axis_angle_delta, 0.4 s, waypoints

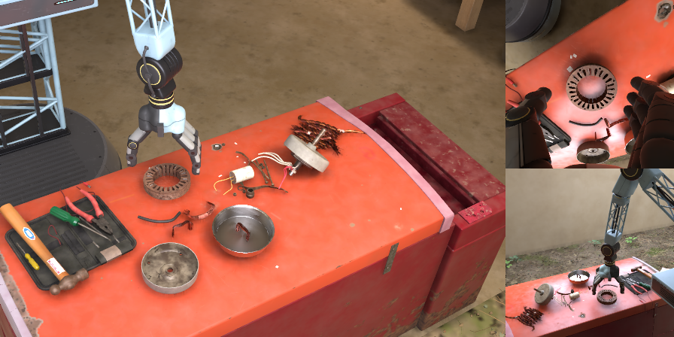R 559 228 69, 7 -1 -100, 50 86 3, 139, tips 0 -82 176, 30 80 178, 0 80 178, -30 80 178. Camera 1778 -366 1324, -59 42 -69, 53 85 7

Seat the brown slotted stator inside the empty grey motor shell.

position: 0.4 0.0 -0.5; rotation: 0.34 -0.53 0.78 0.1; gripper: 13.4; thumb: 0.0 0.4 0.0; index: 0.0 -0.4 0.0; middle: 0.0 -0.4 0.0; ring: 0.0 -0.4 0.0
